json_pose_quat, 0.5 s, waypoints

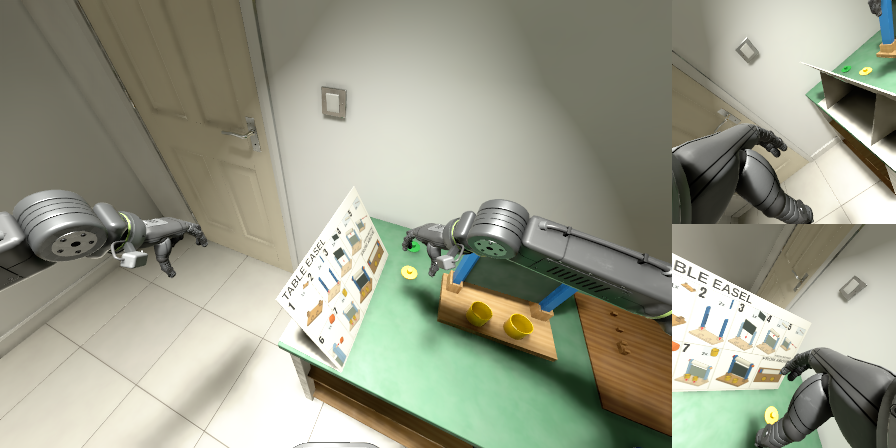R 476 -179 284, -1 0 -100, 89 45 -1, 68, tips 13 -1 105, 20 80 105, 6 80 105, -9 34 56, -18 33 50. L 445 304 330, 0 -1 -100, -94 34 0, 68, tips 13 1 105, 20 -80 106, 5 -80 105, -9 -34 55, -18 -33 50. Base. Head 0 45. Camera 136 8 733, 71 0 -71, 0 -100 1
{"right": {"position": [0.476, -0.179, 0.284], "rotation": [0.007, -0.523, -0.852, 0.002], "gripper": 0.068, "thumb": [0.013, -0.001, 0.105], "index": [0.020, 0.080, 0.105], "middle": [0.006, 0.080, 0.105], "ring": [-0.009, 0.034, 0.056], "little": [-0.018, 0.033, 0.050]}, "left": {"position": [0.445, 0.304, 0.330], "rotation": [0.001, 0.574, -0.819, 0.003], "gripper": 0.068, "thumb": [0.013, 0.001, 0.105], "index": [0.020, -0.080, 0.106], "middle": [0.005, -0.080, 0.105], "ring": [-0.009, -0.034, 0.055], "little": [-0.018, -0.033, 0.050]}, "base": [0.000, 0.000, 0.000], "head": [0.001, 0.784]}

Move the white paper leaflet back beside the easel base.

{"right": {"position": [0.475, -0.185, 0.284], "rotation": [0.008, -0.523, -0.852, 0.000]}, "left": {"position": [0.444, 0.298, 0.332], "rotation": [0.000, 0.574, -0.819, 0.001], "gripper": 0.069, "little": [-0.018, -0.033, 0.049]}, "base": [0.003, 0.016, 0.024], "head": [-0.001, 0.785]}
